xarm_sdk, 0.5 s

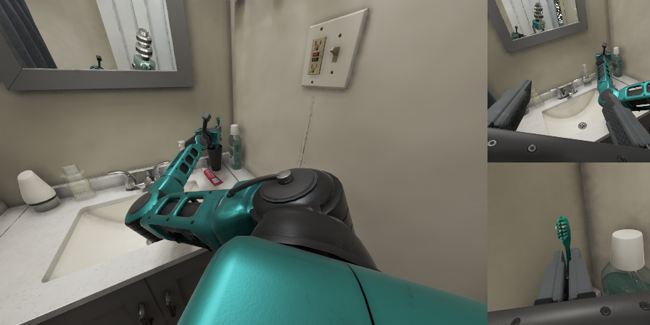R 420 -757 1029, 9 -100 0, -100 -9 1, 9. L 333 11 1209, 41 -91 -7, -84 -35 -41, 94. Camera 69 -87 1244, 28 -84 -46, -95 -31 0
right.set_servo_cartesian([420.3, -757.4, 1029.3, 68.5, -89.5, 26.4])
right.set_gripper_position(81)
left.set_servo_cartesian([333.5, 10.8, 1208.7, -99.7, -65.6, -147.0])
left.set_gripper_position(850)

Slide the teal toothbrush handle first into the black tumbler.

right.set_servo_cartesian([419.0, -757.6, 967.8, 72.8, -89.6, 22.1])
right.set_gripper_position(0)
left.set_servo_cartesian([333.3, 10.9, 1208.7, -99.7, -65.6, -147.0])
